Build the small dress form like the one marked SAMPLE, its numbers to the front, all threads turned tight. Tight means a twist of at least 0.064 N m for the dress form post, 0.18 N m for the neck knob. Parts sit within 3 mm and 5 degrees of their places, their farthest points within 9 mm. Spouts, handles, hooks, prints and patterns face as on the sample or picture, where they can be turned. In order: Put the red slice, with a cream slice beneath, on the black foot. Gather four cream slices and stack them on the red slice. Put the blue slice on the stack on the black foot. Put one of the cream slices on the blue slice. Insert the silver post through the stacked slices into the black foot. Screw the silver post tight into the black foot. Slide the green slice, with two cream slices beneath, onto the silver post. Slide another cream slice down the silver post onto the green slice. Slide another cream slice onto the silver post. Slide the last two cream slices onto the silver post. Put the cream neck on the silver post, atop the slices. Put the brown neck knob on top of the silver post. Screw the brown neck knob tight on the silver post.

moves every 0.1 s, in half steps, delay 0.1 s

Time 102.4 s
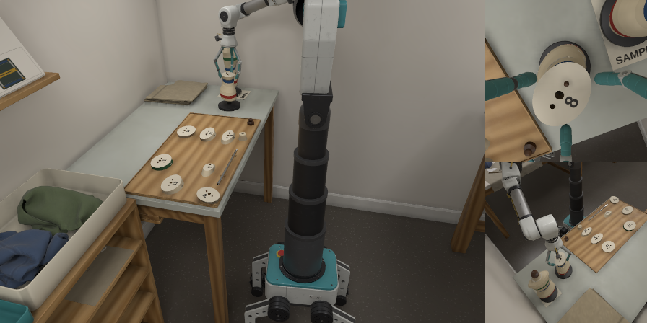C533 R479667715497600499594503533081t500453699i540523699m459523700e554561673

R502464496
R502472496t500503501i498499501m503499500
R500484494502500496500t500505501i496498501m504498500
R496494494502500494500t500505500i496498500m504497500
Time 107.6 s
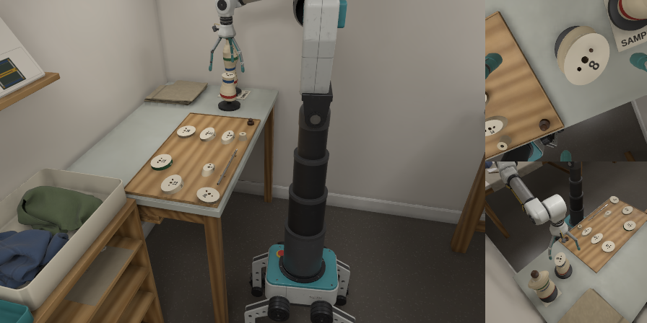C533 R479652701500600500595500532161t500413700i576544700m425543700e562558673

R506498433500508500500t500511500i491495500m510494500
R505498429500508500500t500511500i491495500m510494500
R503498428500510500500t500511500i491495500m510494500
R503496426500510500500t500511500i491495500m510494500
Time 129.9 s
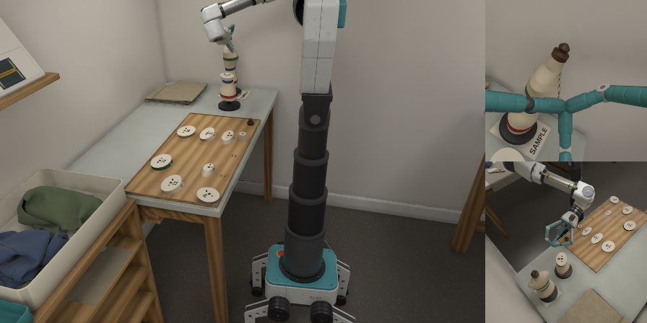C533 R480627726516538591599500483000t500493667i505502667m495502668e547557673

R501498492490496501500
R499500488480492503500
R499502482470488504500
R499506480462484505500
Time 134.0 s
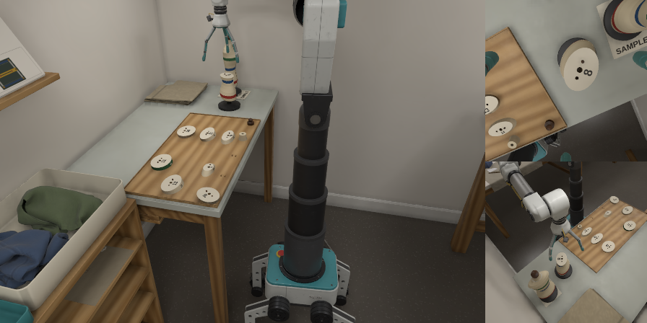C533 R472641707500600500595500530175t500404699i584548700m416548700e555556673

R506512502t500512500i489494500m511494500
R506518504t500512500m510494500
R506520504t500512500i491495499m509495499
R506520504t500512500i491495500m510495500
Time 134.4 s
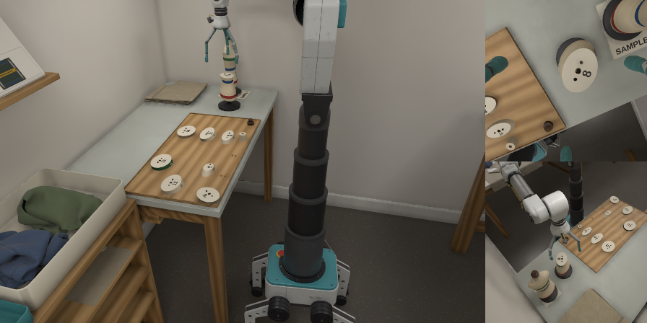C533 R473644708500600500595500530151t500419700i572541700m429541700e555556673

R506520504t500512500i490495500m510494500
R506520506t500512500i490494500m510494500
R506522506t500512500i490495500m510494500
R506522506t500512500i490494500m510494500
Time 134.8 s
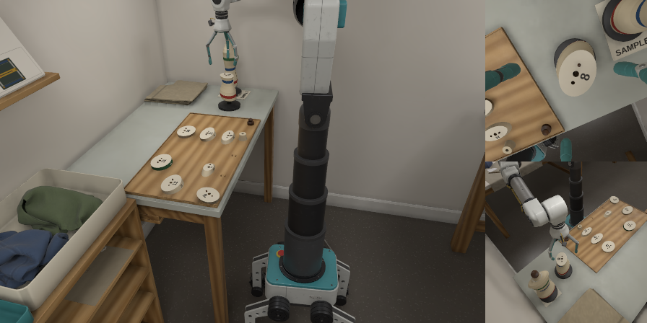C533 R474648709500600500595500530119t500435700i559534700m443533699e555557673

R506520504t500512500i490494500m510494500
R506520504t500505500i490494500m510494500
R506520504t500505500i496498500m504498500
R506520504t500503500i496498500m503498500
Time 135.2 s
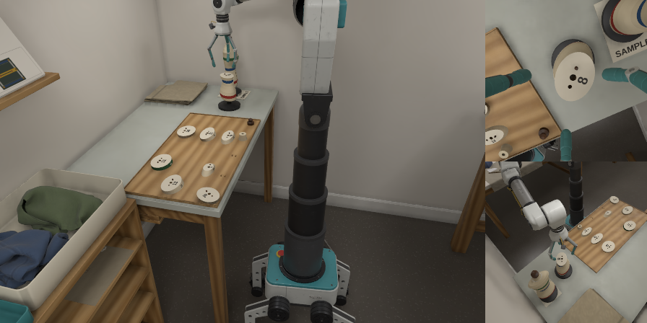C533 R474652710500600500595500530095t500446700i547527700m454527700e554558673

R506520506t500505500i494497500m506497500
R508522505t500514499i482490498m518489498
R508522503t500503500i497498500m503498500
R508522503t500495500i505503500m494504500
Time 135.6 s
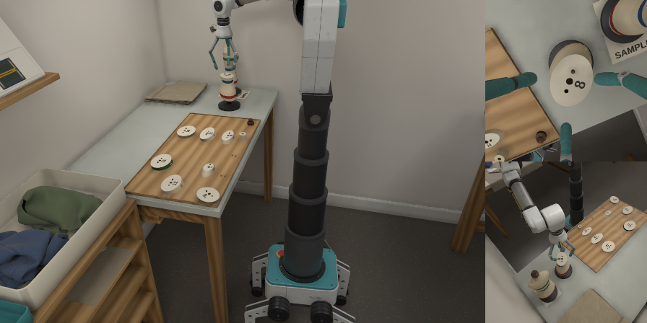C533 R475656712500600500595500530069t500457699i535520699m466519699e553558673

R506520504
R508520505m495503500
R506520506e484498501
R506520504e484504497
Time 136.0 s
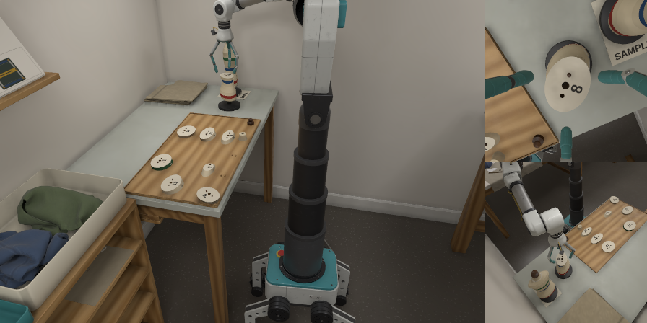C533 R476660713500600500595500530089t500448699i544526699m456526699e552559673

R506518504e486502499
R504512502
R504506500
hold
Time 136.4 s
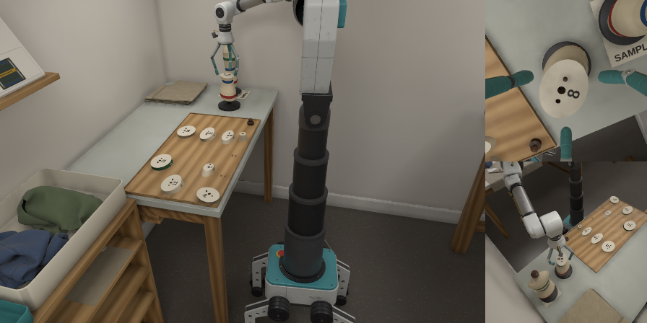C533 R476663714500600500595500530090t500448699i544526699m456526699e551559673

hold
hold
R504512496
R504528496
R506538496500498500500
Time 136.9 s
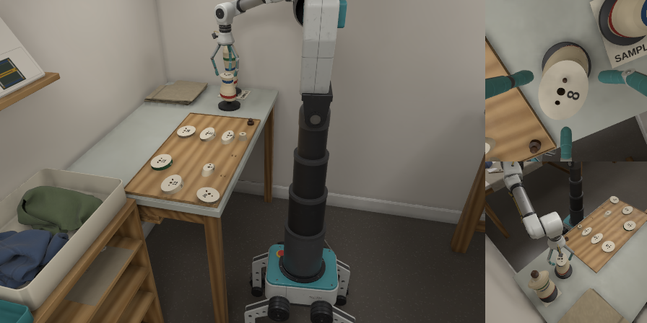C533 R476665714500600500595500530090t500448699i544526699m456526699e551559673

R506536496
R506524496
hold
R504502496
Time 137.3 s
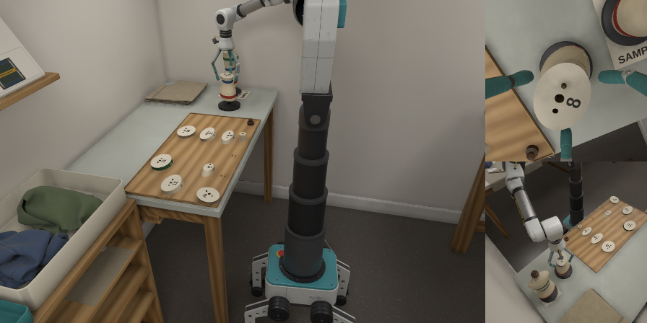C533 R477670714500600500595500531090t500448699i544526699m456526699e549561673

Rt500503500i498498500m503498500
Rt500509500i493496500m507496500
Rt500512500i490494500m510494500
Rt500512500i490494500m510494500
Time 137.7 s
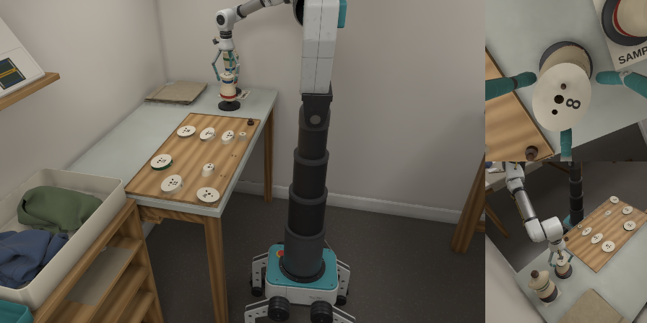C533 R477670714500600500595500531074t500457699i538522699m462522699e549561673

Rt500512500i490494500m510494500
Rt500499500i500500501m505497500
Rt500508498i487493497m513493497
Rt500518495i474486493m525485493
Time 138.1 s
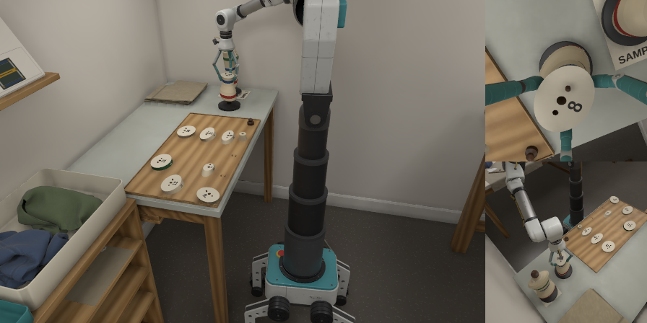C533 R477670714500600500595500531062t500462699i533519700m469519699e549561673

Rt500529492i465480488m533480489
Ri468480489
Ri473478490m528479490
Rt500526493i475476490m527478489
Rm527477490
